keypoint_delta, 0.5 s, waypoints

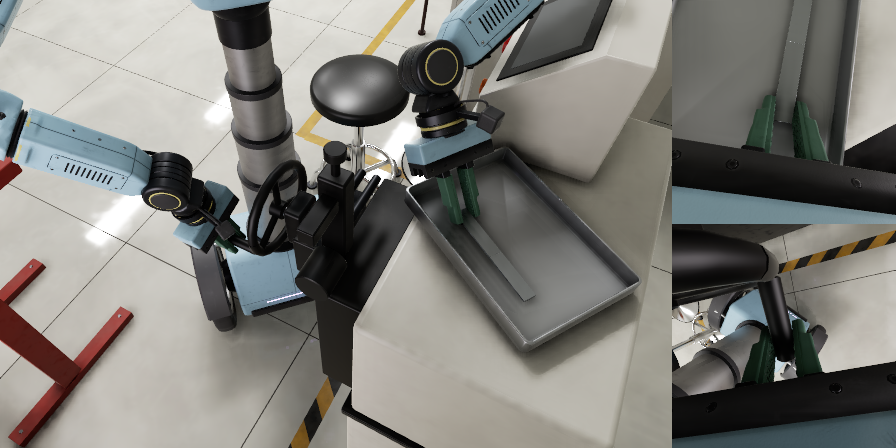R -202 780 534, 31 94 12, -46 26 -85, 18. L 176 592 453, 28 78 -56, -89 -1 -45, 19. Camera 964, -1 81 59, 100 2 0

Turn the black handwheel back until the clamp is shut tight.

R500500500497502495502498505 L499496500485500491519500509
